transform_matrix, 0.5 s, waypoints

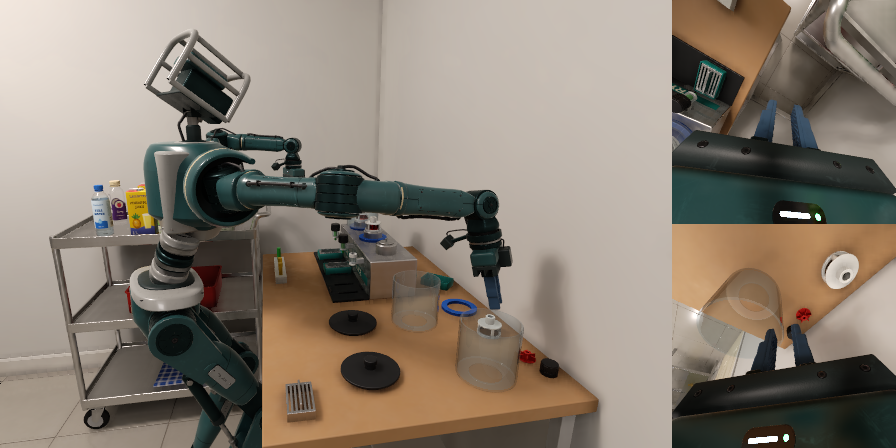R 494 -631 141, 13 -22 -97, 86 51 0, 22. L 458 315 212, -1 0 -100, 1 100 0, 22. Base. Camera -182 -1109 504, 49 83 -25, 86 -51 0
right matrix: -0.495 0.860 0.126 0.494 0.833 0.510 -0.215 -0.631 -0.249 -0.002 -0.968 0.141; gripper: 0.022
left matrix: -1.000 0.009 -0.006 0.458 0.009 1.000 -0.004 0.315 0.006 -0.004 -1.000 0.212; gripper: 0.022
base: 0.000 0.000 0.000

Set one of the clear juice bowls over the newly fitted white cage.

right matrix: -0.491 0.862 0.125 0.494 0.835 0.507 -0.216 -0.631 -0.249 -0.001 -0.968 0.103
left matrix: -1.000 0.007 0.009 0.458 0.007 1.000 -0.003 0.314 -0.009 -0.003 -1.000 0.212
